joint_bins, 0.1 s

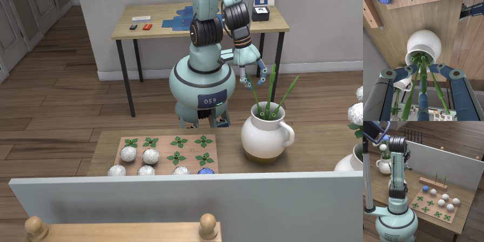R joints -2 -12 139 21 32 -142, 321 59 322, 24 20 -95, -60 80 2, 31, tips 0 -23 147, 20 12 147, -21 12 147. Torso joints 285. Base. Camera 1179 -424 930, -76 18 -63, 28 96 -6

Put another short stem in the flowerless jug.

130 123 126 125 135 130 55 128 128 128 128 128 128 128 128 128 128 128 128 128
